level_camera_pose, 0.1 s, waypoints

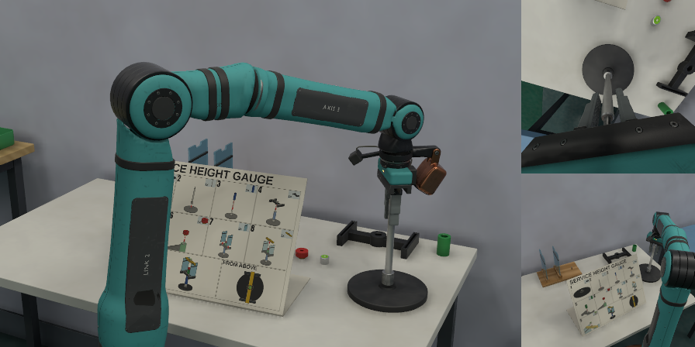R 287 652 1553, 0 100 0, -10 0 100, 28. Camera 840, 0 34 94, 100 0 0
R572663638500600500490500600028

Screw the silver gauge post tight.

R572663638501600500412500548028
